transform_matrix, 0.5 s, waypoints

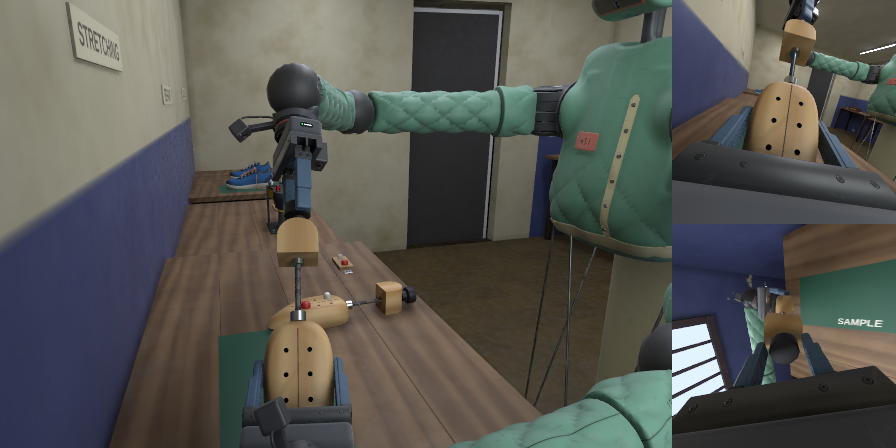R 902 171 310, 16 60 -78, 10 -80 -60, 48. L 939 303 142, -26 -94 21, -96 26 -1, 85. Base. Camera 1052 787 460, -31 -91 -26, -95 32 -1
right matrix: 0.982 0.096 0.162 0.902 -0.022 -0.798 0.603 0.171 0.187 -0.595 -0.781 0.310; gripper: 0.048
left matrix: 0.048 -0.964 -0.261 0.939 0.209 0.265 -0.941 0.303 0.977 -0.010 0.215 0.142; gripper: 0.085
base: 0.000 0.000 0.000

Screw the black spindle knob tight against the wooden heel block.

right matrix: 0.622 0.766 0.165 0.902 0.551 -0.577 0.603 0.170 0.557 -0.284 -0.781 0.309; gripper: 0.008
left matrix: 0.049 -0.964 -0.261 0.939 0.215 0.265 -0.940 0.303 0.975 -0.010 0.221 0.142; gripper: 0.075
